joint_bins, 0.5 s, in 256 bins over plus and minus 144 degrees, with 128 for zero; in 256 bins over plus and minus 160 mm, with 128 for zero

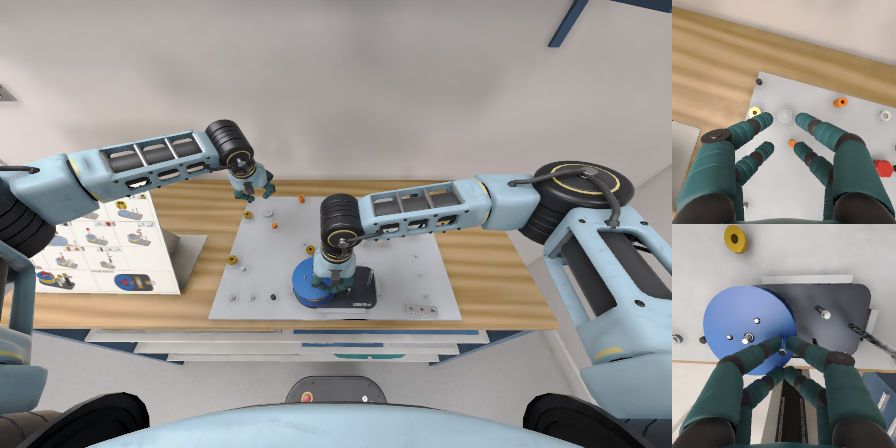R joints 88 21 -100 113 -96 76 3, 349 12 88, -1 9 -100, 0 -100 -9, 2, tips 19 -8 131, 19 10 131, -19 6 130, -19 -6 130. L joints 94 45 -100 95 -112 72 -20, 595 224 143, 41 11 -91, 26 -97 0, 22, tips 19 19 131, 19 -19 131, -19 -19 131, -19 19 131. Torso joints 747. Base. Head 0 52. Camera 130 1 581, 62 0 -78, 0 -100 0

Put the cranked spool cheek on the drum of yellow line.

128 128 128 128 127 128 128 0 128 128 128 128 128 128 128 128 128 128 128 128 128 128 128 128 128 128 128 51 128 128 128 128 128 128 128 128 128 128 128 128 128 128 128 128 128 128
